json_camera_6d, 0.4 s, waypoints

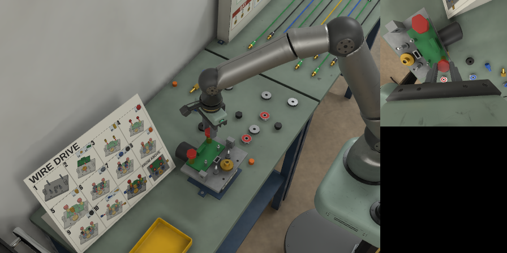R 63 14 1403, 1 63 78, -55 -65 53, 29. Base. Camera 1249, -1 -63 -78
{"arm": {"position": [0.063, 0.014, 1.403], "rotation": [-0.838, 0.429, -0.337, -0.545, -0.647, 0.532], "gripper": 0.029}, "base": [0.000, 0.000, 0.000]}

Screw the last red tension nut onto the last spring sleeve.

{"arm": {"position": [0.062, 0.015, 1.404], "rotation": [-0.927, -0.286, 0.243, 0.376, -0.721, 0.582], "gripper": 0.000}, "base": [0.000, 0.000, 0.000]}
